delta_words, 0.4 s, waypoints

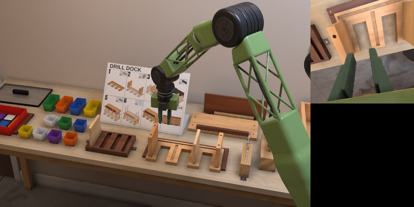R 46 1057 1544, 1 100 0, 97 -1 -25, 26. Base. Camera 1224, 0 53 85, 100 -1 0

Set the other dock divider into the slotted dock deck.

R left 146 down 5 away 38 tipaway 0 B500500500
